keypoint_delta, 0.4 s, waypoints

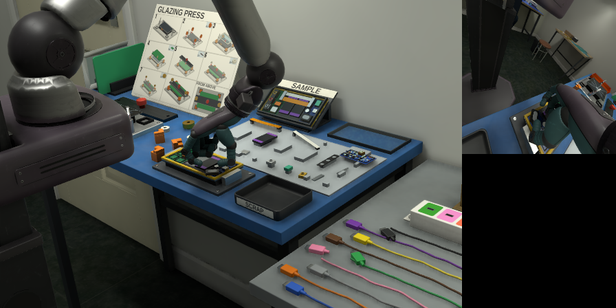R -90 579 1188, -6 99 -8, -99 -5 15, 18, tips 17 24 106, 17 70 108, 6 44 74, -10 40 66, -22 39 60. Base. Camera 617, -3 42 91, 100 8 0

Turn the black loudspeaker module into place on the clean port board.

R502506495506501504496500493t500500500i500500500m500500500r500500500l500500500 B500500500
